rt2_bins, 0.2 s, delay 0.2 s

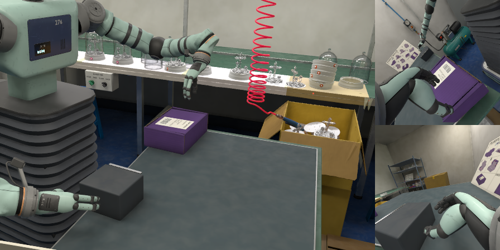R 552 -378 900, 2 88 -47, 99 4 11, 43, tips 13 11 104, 17 67 105, 3 67 105. L 494 251 968, 0 -2 -100, -8 100 -2, 58, tips 13 -4 105, 18 -74 105, 3 -74 105. Base. Camera 1097 -949 1416, -42 82 -39, 88 47 4

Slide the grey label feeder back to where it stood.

0 128 129 125 128 132 127 117 128 128 128 128 128 128 128 128 128 128 128 128 128 128 128 72 128 128 128 128 128 128 128 128 128 128 128 128
